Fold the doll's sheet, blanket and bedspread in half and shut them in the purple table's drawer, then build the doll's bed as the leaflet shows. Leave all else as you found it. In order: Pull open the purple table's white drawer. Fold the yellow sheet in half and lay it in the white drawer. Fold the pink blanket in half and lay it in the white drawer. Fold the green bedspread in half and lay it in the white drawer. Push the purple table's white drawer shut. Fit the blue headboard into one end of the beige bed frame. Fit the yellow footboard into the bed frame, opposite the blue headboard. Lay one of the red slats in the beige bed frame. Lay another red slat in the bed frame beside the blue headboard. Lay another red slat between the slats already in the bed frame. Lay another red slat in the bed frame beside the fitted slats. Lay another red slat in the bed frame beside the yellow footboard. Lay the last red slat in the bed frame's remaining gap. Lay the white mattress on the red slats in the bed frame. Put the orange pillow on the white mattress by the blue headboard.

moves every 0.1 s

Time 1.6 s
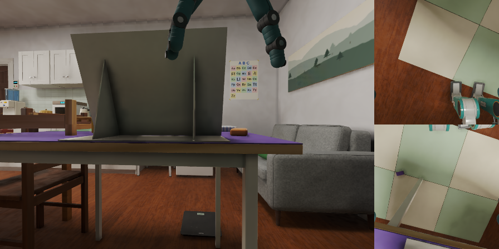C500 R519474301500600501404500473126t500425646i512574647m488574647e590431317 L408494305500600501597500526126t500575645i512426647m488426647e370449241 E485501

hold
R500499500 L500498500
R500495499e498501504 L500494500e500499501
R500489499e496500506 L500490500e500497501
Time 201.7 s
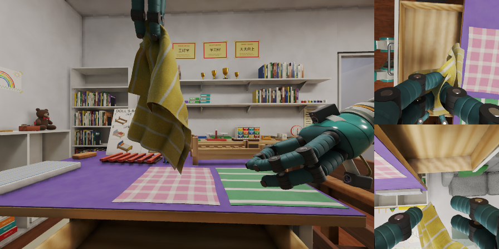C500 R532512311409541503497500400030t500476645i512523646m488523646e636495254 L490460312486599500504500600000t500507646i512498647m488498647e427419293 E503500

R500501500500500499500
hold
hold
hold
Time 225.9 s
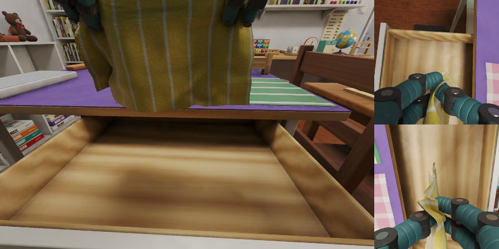C528 R520490310490599500496500400000t500496646i512505646m488506648e598448299 L473491311462592502504499600000t500504645i512498647m488500647e425416297 E503529

R500501502 L500502502
R500503504 L499503503
R500505505 L499505505
R499507507 L498507508
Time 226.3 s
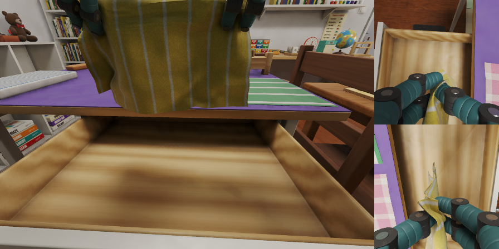C528 R520491311490599500496500400000t500496646i512505646m488506648e598449300 L473493313462592502504500600000t500504645i512498647m488500647e425417298 E503529

R499509509 L498508509
R499511511 L498510511
R498513511 L499512511500500501500
R498514511 L499514511
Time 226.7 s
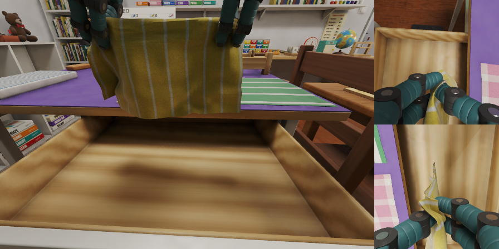C528 R519496316489599500497499400000t500496646i512505646m488506648e597451301 L472497318461592502504500600000t500504644i512498647m488500647e425419300 E503529

R499514511 L498514511
R500514510 L498515510e502506504
R500515508 L499514509e503504503
R500515508 L499515508
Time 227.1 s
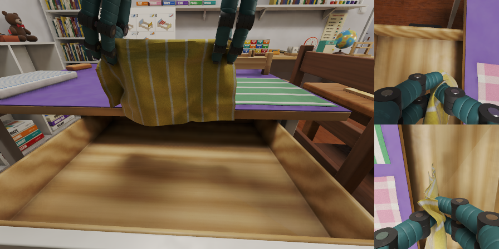C528 R519502320489599500496500400000t500496646i512505646m488506648e596455301 L472503322461592502504500600000t500504644i512498647m488500647e427422302 E503529

R500515507 L499516507
R500515506501500500500 L500516506
R501516505 L500516505
R501517504e500505500 L499516505
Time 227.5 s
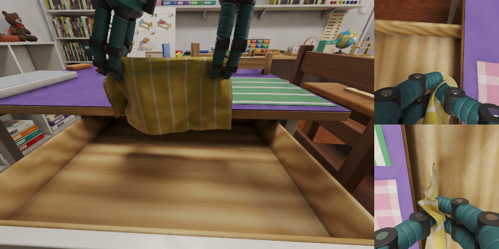C528 R519509323489599501497500400000t500496646i512505646m488506648e596459302 L472510324461592502504500600000t500504644i512498647m488500647e428426304 E503529

R500518504501500500500 L500517505501500500500
R500517504 L500518504502500500500
R501518503502500500500 L500518503
R501518502 L500518502502500500500
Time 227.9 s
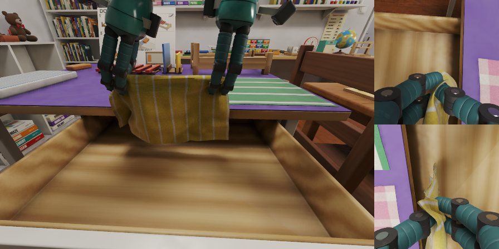C528 R519517324489599502497502400000t500496646i512505646m488506648e596462302 L472518326461592503504498600000t500504644i512498647m488500647e429430306 E503529

R500517501502500500500 L499517501
R500516499503500499500 L499517498503500500500
R501517496504500500500 L500517496504500500500
R501516493504500500500 L500516494504500500500
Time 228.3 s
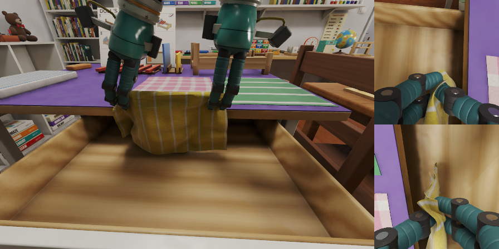C528 R519524324489599507497506400000t500496646i512505646m488506648e597466301 L472525325461592508504493600000t500504644i512498647m488500647e431434307 E503529

R502515491504501500500 L501516491504500500500
R501515489504501500500 L501515490505499500500
R502515489504500500500 L501514489505499500500e506502502
R502514488504500499500 L501513488504500500500e506503502
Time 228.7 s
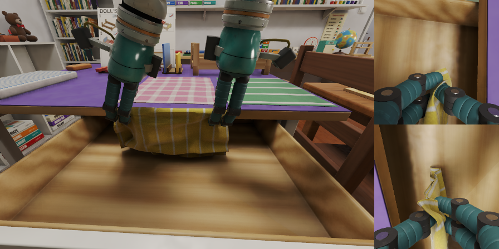C528 R519531319490599513496512401000t500496646i512505646m488506648e598469300 L472532321461591514503487599000t500504644i512498647m488500647e433436308 E503529

R501513487504500500500 L501513488503500500500e507503502
R501512487504500500500 L500513487503500500500e507505502
R502511487504500500500e502503498 L501512487504500500500
R502512486503500499500e502504498 L501512487504500500500
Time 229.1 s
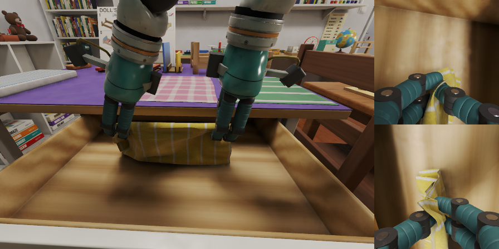C528 R520535314490598519496519402000t500496646i512505646m488506648e600472299 L473537315461590518504482598000t500504644i512498647m488500647e436438309 E503529

R501510486503500500500 L501510487504500500500
R501512485503500500500 L500512485504500500500
R502510485504500500500 L501510485504500500500
R501510484504500499500 L501510485504500500500
